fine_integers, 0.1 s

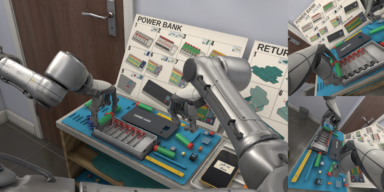R 651 -155 83, 0 0 -100, 21 98 0, 5, tips 17 36 122, 19 66 124, 7 47 80, -11 44 72. L 576 72 60, 2 0 -100, -99 -10 -2, 41, tips 12 -11 134, 17 -87 135, 7 -48 68, -11 -46 60. Base. Camera 65 -489 604, 66 53 -53, 63 -78 0
65115,-15478,8277,3258,31222,-17,451,1724,3570,12200,1874,6592,12406,676,4689,8045,-1069,4354,7182,57568,7200,5999,-23222,20930,-166,4078,1209,-1083,13372,1674,-8721,13539,651,-4840,6794,-1101,-4640,6002,0,0,0

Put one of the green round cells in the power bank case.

65110,-15466,8255,3259,31222,-17,444,1701,3576,12163,1855,6533,12398,657,4730,8019,-1028,4292,7153,57410,7024,5428,-23302,20981,-141,2549,1201,-2052,13351,1697,-7761,13529,651,-4793,6826,-1097,-4561,6057,-2,-4,2
